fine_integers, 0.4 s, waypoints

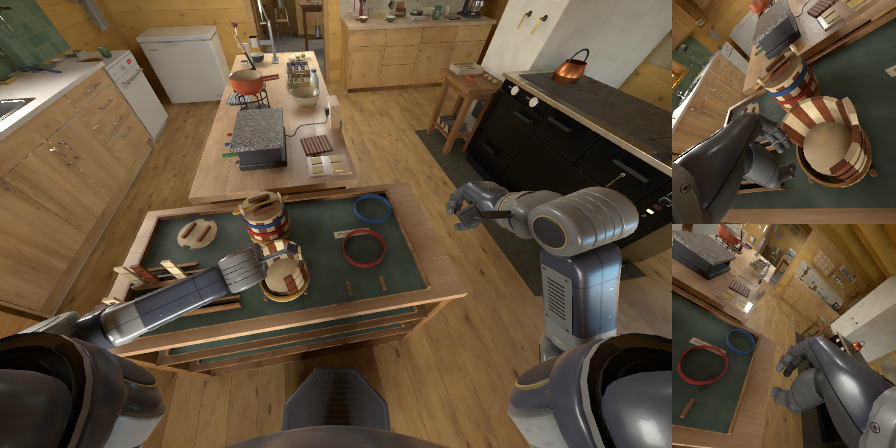R 431 -270 388, 21 1 -98, 98 -1 21, 23, tips 15 28 124, 24 66 125, 7 66 125, -10 40 66, -22 39 59. L 412 216 176, -1 0 -100, -89 -45 1, 22, tips 14 -28 125, 24 -65 125, 6 -66 125, -10 -40 62, -21 -39 57. Base. Head 0 52. Camera 109 -1 772, 62 0 -78, 0 -100 0
43093,-26976,38761,21164,21062,2335,2272,1457,2788,12439,2390,6562,12538,663,6557,12516,-976,4016,6571,-2171,3876,5927,41162,21557,17572,26705,-16433,-104,2238,1439,-2818,12460,2356,-6540,12535,593,-6573,12539,-1010,-4036,6197,-2127,-3949,5672,0,0,0,19,8999

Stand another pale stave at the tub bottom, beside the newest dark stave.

43075,-26887,38788,21150,21052,2317,2267,1465,2781,12441,2388,6568,12537,661,6564,12514,-980,4090,6516,-2152,3876,5931,43212,36259,17497,25591,-18148,-70,2237,1446,-2788,12464,2348,-6593,12533,590,-6585,12537,-1008,-4052,6592,-2135,-3958,5862,-5,17,2,26,8998
